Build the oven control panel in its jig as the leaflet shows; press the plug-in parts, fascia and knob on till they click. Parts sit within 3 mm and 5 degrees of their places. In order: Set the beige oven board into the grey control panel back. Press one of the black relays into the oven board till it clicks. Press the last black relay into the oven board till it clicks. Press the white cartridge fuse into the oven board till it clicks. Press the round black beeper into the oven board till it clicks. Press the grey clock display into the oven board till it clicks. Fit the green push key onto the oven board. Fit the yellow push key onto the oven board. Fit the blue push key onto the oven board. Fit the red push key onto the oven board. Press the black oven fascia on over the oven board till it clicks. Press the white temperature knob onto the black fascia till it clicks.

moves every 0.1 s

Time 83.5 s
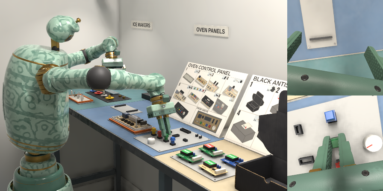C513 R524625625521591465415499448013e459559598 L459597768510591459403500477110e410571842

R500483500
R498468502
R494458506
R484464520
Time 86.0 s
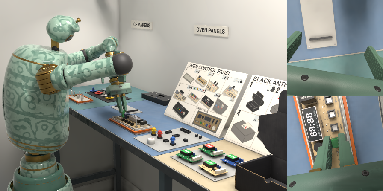C513 R477618691521591465415500448013e477553640 L459597768510591459403500477110e410571842

R500506501
R500507500
R499507499
R499507499
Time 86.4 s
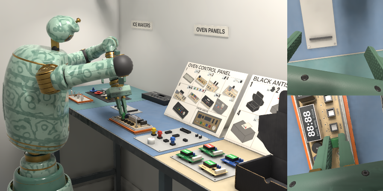C513 R477621691522591465415500448013e478554641 L459597768510591459403500477110e410571842

R500505500
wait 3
R500500500500500500500
hold
hold
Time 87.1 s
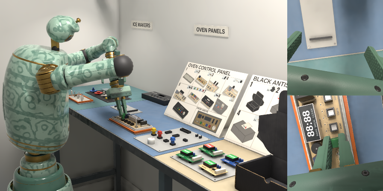C513 R477621691521591465415500448013e478555641 L459597768510591459403500477110e410572842

hold
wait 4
R500500500500500500510
R500500500500500500508
hold
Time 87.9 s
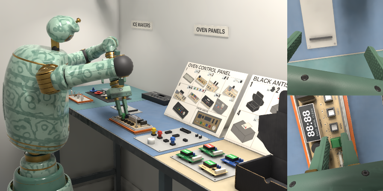C513 R477622691521591465415500448021e478555641 L459597768510591459403500477110e410572842

R499499500
R499497500
R499492499
R502487496
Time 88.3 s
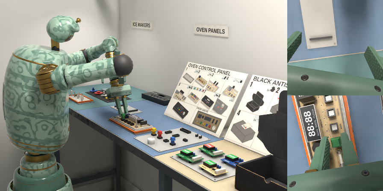C513 R477620691521591465415500448021e478554641 L459597768510591459403500477110e410572842

R512483484
R522483471
R530489460
R533496456500500500507
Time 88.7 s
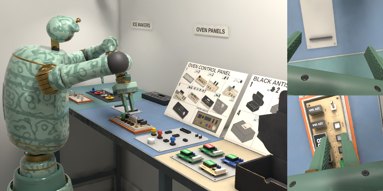C513 R485614680521591465415500448021e474550629 L459597768510591459403500477110e410572842

R535499455
R535499455
R535499454500500499500
R534500455
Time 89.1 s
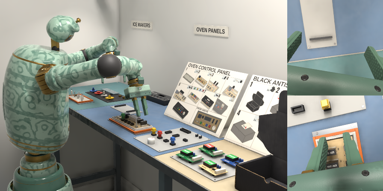C513 R501614659521592466415500448028e467550612 L459597768510591459403500477110e410572843

R533503457
R530506462500500500500
R520511475
R510512488
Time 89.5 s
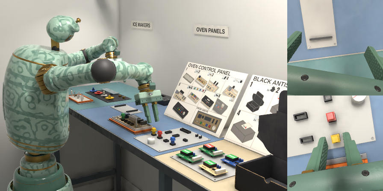C513 R511618645520592466415499448028e463553604 L459597768510591459403500477110e410572842

R503508497500500499500
hold
hold
hold
R500502500
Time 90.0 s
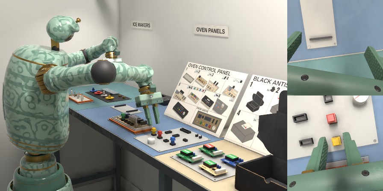C513 R512619645521592466414500448028e463555604 L459597768510591459403500477110e410571842

R500505500
R500510501
R500513501
R500512501
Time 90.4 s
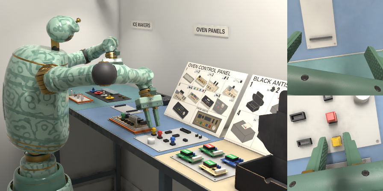C513 R512623645521592466415500448028e464557604 L459597768510591459403500477110e410572842

R500508500
hold
hold
hold
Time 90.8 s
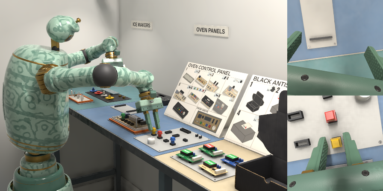C513 R512625645521592466415500448028e464558604 L459597768510591459403500477110e410572842

R499499500500500500479
hold
R500500500
R500500500
hold
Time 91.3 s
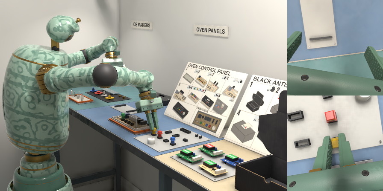C513 R512625645521592466415500448013e464558604 L459597768510591459403500477110e410571842

hold
R499493500
R499485500
R499471500
R496462503
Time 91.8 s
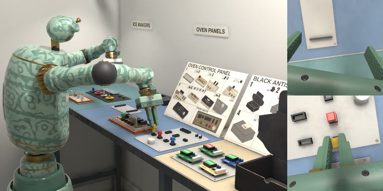C513 R512619645521592466415500448013e463555604 L459597768510591459403500477110e410572842

R487463515
R476473529
R469485537499500500500
R466494540
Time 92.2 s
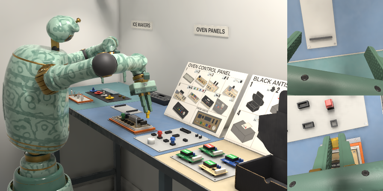C513 R504608655521591466415500448013e464548609 L459597768510591459403500477110e410572842

R466499541
R466501542
R465503542e515497535
R466505541e515498537
